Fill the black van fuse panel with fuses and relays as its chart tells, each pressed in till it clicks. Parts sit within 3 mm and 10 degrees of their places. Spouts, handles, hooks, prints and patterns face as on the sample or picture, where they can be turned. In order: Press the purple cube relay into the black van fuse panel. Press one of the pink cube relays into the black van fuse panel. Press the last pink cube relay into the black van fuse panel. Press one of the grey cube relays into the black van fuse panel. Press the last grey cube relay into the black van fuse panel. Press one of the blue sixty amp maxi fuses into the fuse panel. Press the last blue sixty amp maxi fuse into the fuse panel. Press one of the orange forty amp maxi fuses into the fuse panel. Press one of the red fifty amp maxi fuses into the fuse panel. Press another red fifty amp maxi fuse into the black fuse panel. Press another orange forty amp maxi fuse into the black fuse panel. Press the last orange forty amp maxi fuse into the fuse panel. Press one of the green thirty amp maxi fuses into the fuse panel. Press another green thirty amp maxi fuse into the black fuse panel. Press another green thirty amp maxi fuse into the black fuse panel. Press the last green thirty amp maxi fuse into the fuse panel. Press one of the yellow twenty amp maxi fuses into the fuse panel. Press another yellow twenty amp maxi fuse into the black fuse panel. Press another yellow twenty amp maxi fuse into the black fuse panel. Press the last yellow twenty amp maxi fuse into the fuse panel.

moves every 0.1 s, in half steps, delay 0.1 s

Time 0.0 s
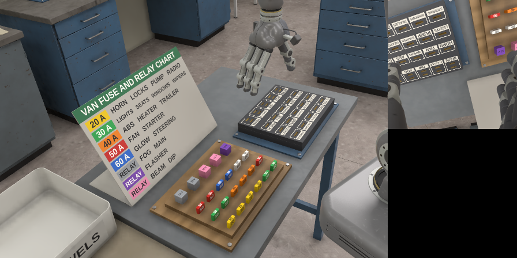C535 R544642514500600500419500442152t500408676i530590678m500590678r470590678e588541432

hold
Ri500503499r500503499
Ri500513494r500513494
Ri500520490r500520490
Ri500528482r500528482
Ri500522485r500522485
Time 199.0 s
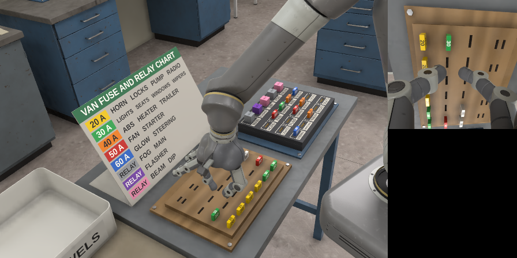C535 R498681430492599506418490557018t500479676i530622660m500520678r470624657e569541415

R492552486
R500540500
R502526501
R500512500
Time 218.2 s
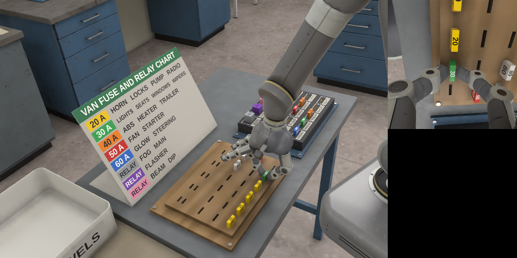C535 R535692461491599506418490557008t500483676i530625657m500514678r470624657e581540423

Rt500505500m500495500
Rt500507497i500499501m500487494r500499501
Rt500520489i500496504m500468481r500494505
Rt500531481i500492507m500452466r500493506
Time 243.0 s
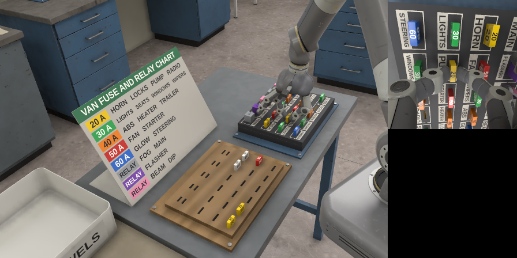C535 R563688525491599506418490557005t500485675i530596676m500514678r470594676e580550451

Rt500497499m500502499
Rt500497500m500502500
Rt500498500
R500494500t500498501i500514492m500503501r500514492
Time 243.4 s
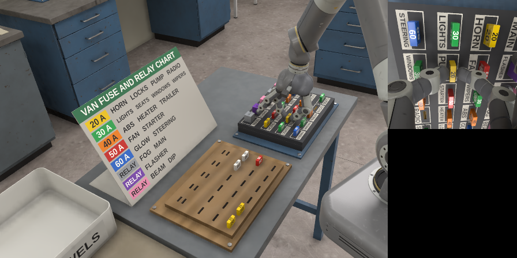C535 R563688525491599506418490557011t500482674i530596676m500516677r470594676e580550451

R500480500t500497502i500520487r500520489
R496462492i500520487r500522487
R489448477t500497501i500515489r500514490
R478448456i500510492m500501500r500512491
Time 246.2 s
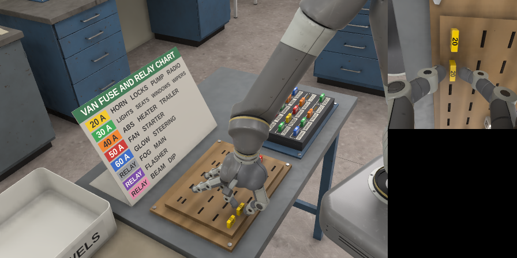C535 R513692430492599506418490557018t500478676i530625657m500519678r470625657e572541415

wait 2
Rt500505500m500496500
hold
Rm500496500
Rt500505500m500496500
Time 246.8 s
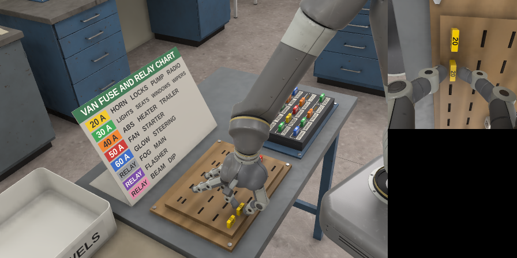C535 R513692430491599506418490557011t500482676i530625657m500516678r470625657e573541415

Rt500504500m500496500
Rt500504500m500496500
Rt500503499m500495498
Rt500516492i500497503m500474487r500495504
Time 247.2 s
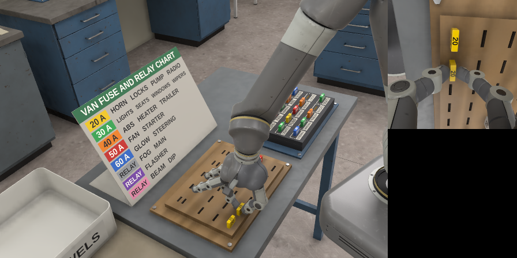C535 R513692430491599506418490557006t500485676i530625657m500514678r470625657e573541415

Rt500528484i500493506m500457472r500493506
Rt500533479i500491508m500451465r500493506
R500494500t500532480i500492507r500492506
R500480500t500532481i500492506r500492506
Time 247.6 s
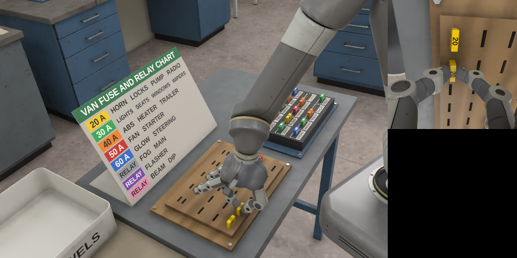C535 R513692430492599506418490557001t500487674i530618663m500512677r470618662e573541415

R501460503i500492506r500492506
R505434508i500494504r500492505
R515424524r500492505
R531438556r500492505
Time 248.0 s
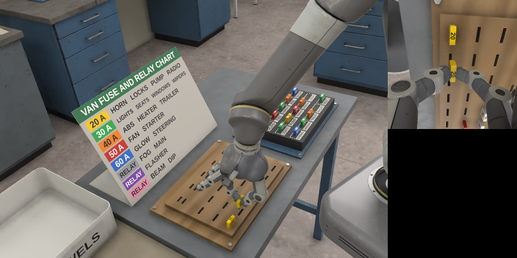C535 R514681432491599506418489557001t500487674i530608670m500512677r470608669e586538411

R545462582i500497502r500492505
R551486593i500495503r500493504
R555498595
R552500596i500498501r500498501
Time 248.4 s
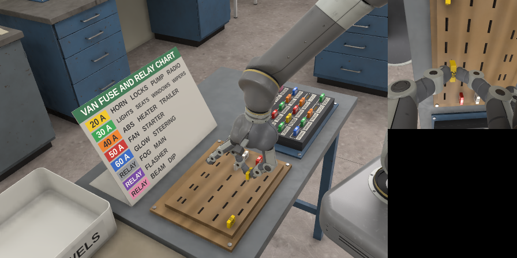C535 R524674449491599505418490557001t500487674i530605672m500512677r470600675e593537411

R554500598i500498501r500499500
R554500598
R554502596
R552500596i500498501r500497501
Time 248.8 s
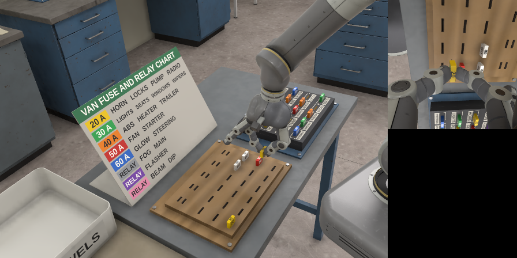C535 R536674471491599505418490557001t500487674i530603673m500512677r470598675e591537416

R554500596
R554500596
R554500596
R554500596i500498501m500451465
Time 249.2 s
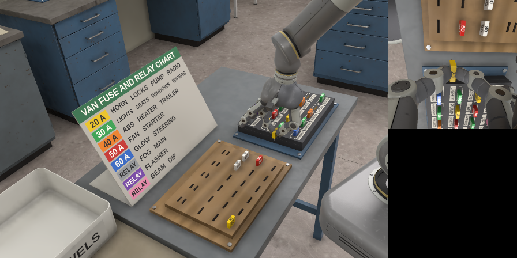C535 R549674492491599505418490557001t500487674i530601674m500512677r470596676e588539425

R554500596
R552500596
R552500596e482522555
R554500596
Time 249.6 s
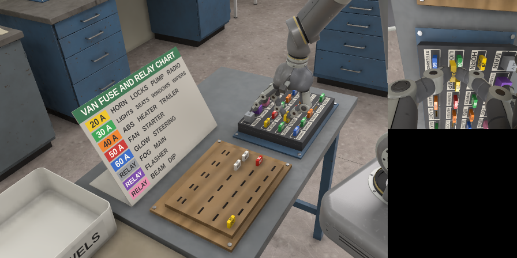C535 R561674513491599505418490557001t500487674i530600675m500512677r470595676e584543437

R552500596
R554500596
R554500596
R554500596
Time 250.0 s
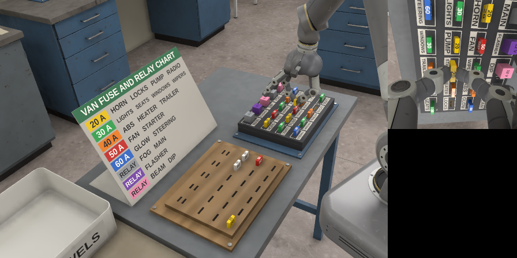C535 R573674535491600505418490557001t500487674i530600675m500512677r470595676e584550452

R553502594
R550504591
R542512577
R530532551
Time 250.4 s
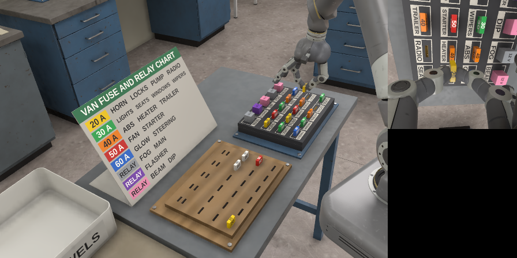C535 R585675555491600505418490557001t500487674i530600675m500512677r470595676e586559467

R515542529
R504536512
R500522500
R501510496
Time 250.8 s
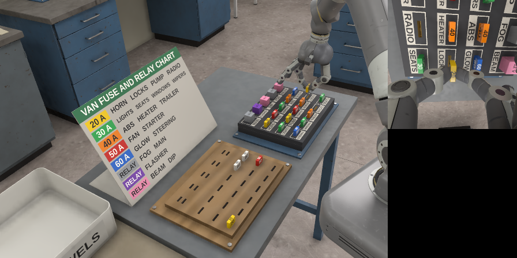C535 R588683561491599505418490557001t500487674i530600675m500512677r470595676e587564472

hold
hold
R500504500
R502512501
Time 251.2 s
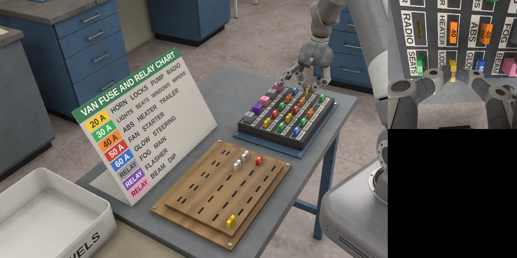C535 R588684561491599506418490557001t500487674i530600675m500512677r470595676e587564472

R502518501
R501520498
R501522498
R501528498
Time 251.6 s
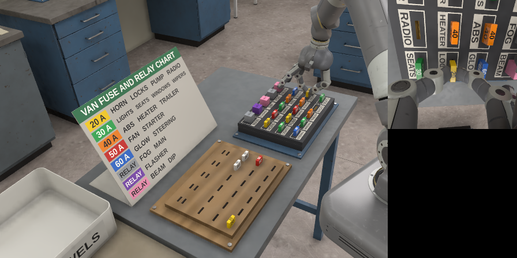C535 R588687561491599506418489557001t500488674i530600675m500512677r470595676e587565474

R501536498
R499540497
R498536499
R498534499
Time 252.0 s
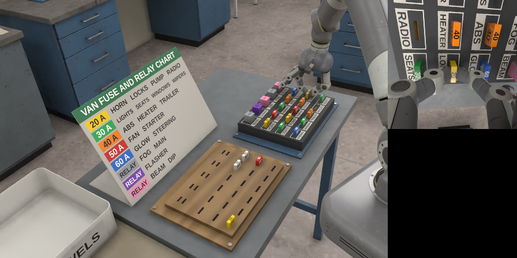C535 R589688561491599507418489557001t500488673i530600675m500513676r470595676e587566474

R498520499i500499500m500451467r500499500e490510505
R498506499
R498500499
R500498500i500497501
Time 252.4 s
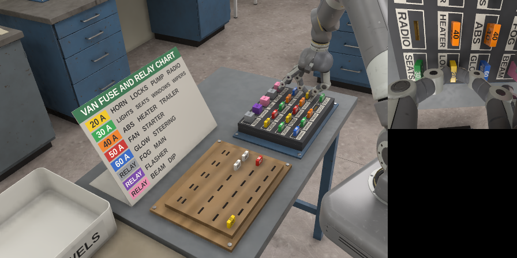C535 R588688561491599506418489557001t500488674i530599675m500512677r470594676e586566474

R500496500
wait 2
Rt500517492m500473486
Rt500501500i500501500m500499500
Rt500499500m500501500
Rt500498500m500502500
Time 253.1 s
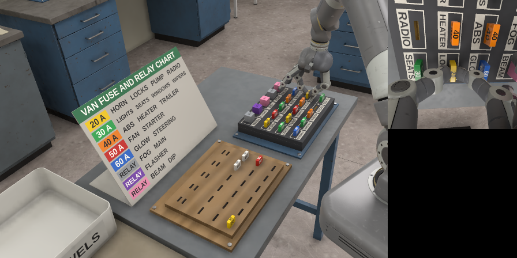C535 R588688561491599506418490557004t500486675i530597676m500514677r470594676e586566474

Rt500497499m500502499
Rt500497499i500501499m500502499r500502499
hold
Rt500498500i500505497m500502500r500505498
